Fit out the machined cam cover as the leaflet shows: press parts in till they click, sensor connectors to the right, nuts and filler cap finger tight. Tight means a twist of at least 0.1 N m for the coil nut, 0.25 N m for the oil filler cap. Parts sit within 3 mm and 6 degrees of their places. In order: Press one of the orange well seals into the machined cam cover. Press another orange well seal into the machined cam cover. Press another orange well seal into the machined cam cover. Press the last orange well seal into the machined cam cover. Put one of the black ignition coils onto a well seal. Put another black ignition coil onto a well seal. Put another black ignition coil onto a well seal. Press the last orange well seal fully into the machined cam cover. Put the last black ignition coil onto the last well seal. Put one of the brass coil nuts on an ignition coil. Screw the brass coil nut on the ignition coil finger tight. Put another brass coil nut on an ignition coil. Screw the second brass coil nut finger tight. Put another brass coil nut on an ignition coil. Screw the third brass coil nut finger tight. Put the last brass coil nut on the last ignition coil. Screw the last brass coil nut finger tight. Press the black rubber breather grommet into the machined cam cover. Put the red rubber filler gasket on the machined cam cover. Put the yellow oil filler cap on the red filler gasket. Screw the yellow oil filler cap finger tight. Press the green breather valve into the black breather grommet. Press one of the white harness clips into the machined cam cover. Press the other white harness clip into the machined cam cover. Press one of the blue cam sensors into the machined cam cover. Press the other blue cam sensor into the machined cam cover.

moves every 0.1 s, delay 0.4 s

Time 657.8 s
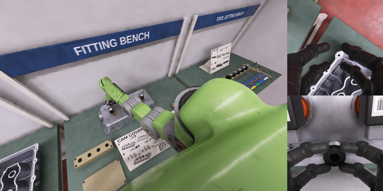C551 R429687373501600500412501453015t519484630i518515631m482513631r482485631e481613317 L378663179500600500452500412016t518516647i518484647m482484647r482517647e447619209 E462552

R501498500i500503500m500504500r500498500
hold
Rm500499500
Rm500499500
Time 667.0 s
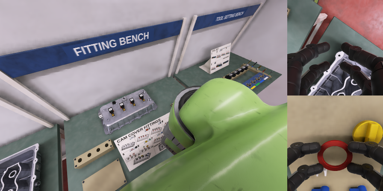C551 R607696355501600500413501451037t519473630i518526630m482526630r482473630e554626299 L378664179500600499452500412016t518516647i518484647m482484647r482517647e446619209 E462552

R447491509
R447491508
R447492508
R447492509
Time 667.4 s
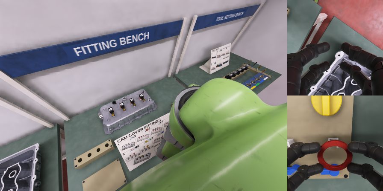C551 R584691360501600500413501451037t519473630i518526630m482526630r482473630e542627294 L378664179500600499452500412016t518516647i518484647m482484647r482517647e446619209 E462552

R447492509
R448491509
R448491509
R447491509
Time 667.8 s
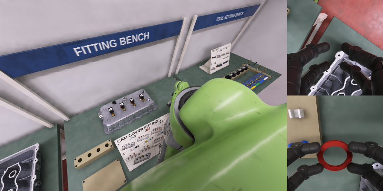C551 R561688364501600500413501451037t519473630i518526630m482526630r482473630e534628292 L378664179500600499452500412016t518516647i518484647m482484647r482517647e446619209 E462552

R447491508
R447491509
R448491509
R448491509
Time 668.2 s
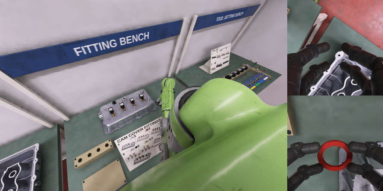C551 R537684369501600500413501451037t519473630i518526630m482526630r482473630e529628292 L378664179500600499452500412016t518516647i518484647m482484647r482517647e446619209 E462552

R448491508
R448491508
R448492508
R448494509
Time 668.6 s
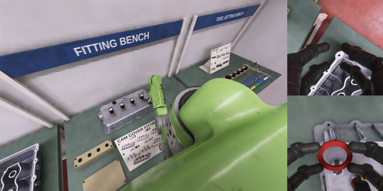C551 R514680373501600500413501451037t519473630i518526630m482526630r482473630e523627297 L378664179500600500452500412016t519516647i518484647m482484647r482517647e447619209 E462552

R448496509
R448498509
R448500508
R450505508
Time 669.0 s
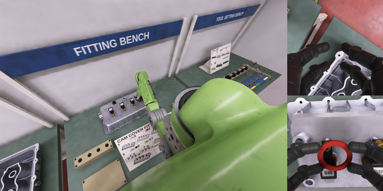C551 R491677377501600499413501451037t519473630i518526630m482526630r482473630e514624305 L378664179500600500452500412016t518516647i518484647m482484647r482517647e447619209 E462552

R454510508
R464512506
R476511504
R490506502
